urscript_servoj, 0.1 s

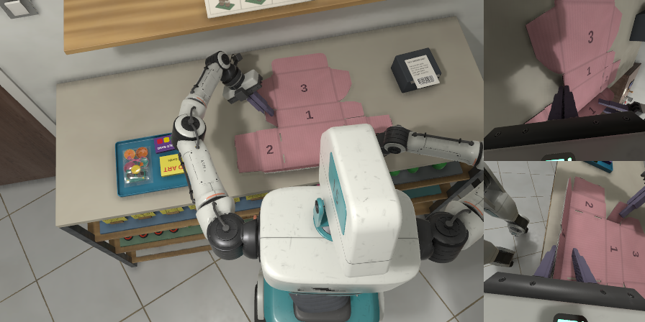R joints 73 53 -92 126 74 -51 -27, 369 -60 880, 12 53 -84, 97 13 22, 40. L joints 84 26 -108 42 143 -82 8, 547 150 876, -26 -60 -76, 13 -80 58, 2. Torso joints 375. Base. Camera -185 132 2240, 38 7 -92, 2 -100 -7
servoj([1.2674, 0.9267, -1.6090, 2.2072, 1.2931, -0.8879, -0.4793]) # right
rq_move(176) # right
servoj([1.4606, 0.4557, -1.8900, 0.7407, 2.4890, -1.4229, 0.1358]) # left
rq_move(251) # left
set_torso([0.375])
set_base([0.000, 0.000, 0.0000])

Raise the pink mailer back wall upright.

servoj([1.2740, 0.9261, -1.6066, 2.1976, 1.3230, -0.8937, -0.5040]) # right
servoj([1.4557, 0.4542, -1.8936, 0.7420, 2.4831, -1.4171, 0.1375]) # left
rq_move(255) # left
